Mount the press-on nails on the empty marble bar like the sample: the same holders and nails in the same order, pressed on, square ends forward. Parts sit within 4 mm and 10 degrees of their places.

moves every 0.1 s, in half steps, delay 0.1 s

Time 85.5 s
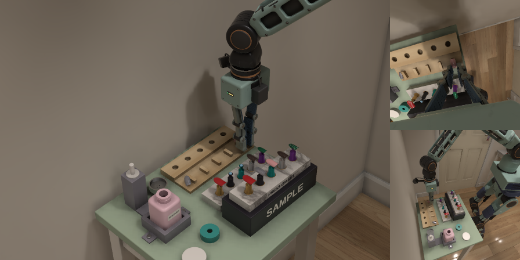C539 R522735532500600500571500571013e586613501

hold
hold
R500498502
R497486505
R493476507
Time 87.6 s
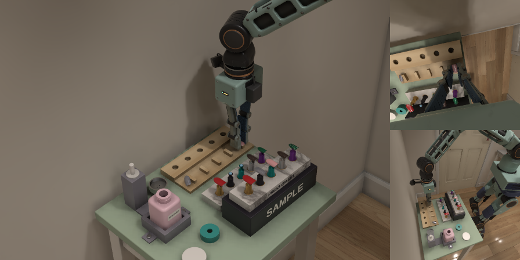C539 R519735535500600500567500575013e584616502

R500468500
R500472500
R500484500500502500500
R500486498498514500500
R499476494500530500500
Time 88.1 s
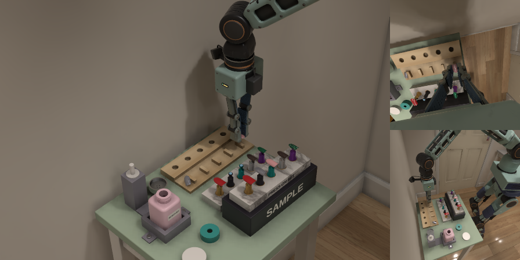C539 R519729534500600500570500572013e585612501

R500470488500554500500
R500472480500578500500
R501476475500596498500
R498478470500608498493
R497484466500612500493
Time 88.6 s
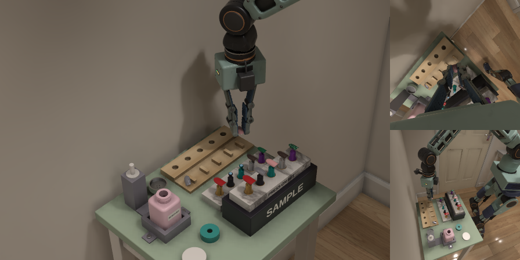C539 R519722529500600500600500504013e582603493

R499488465500612500493
R501490463500614498500
R499492464500614498500
R499496464500612500500
R498498462500612500500
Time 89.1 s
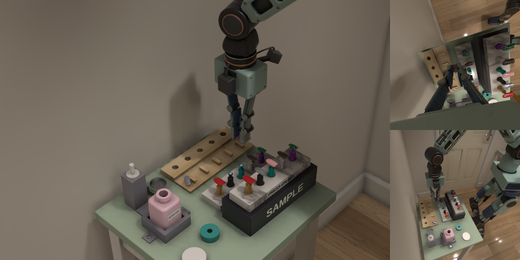C539 R519720520500600500560500420013e578596484

R500502461500612498500e467482449
R499504464500614498500
R499506465500610498500
R500506469500600500500
R499510474500582500500
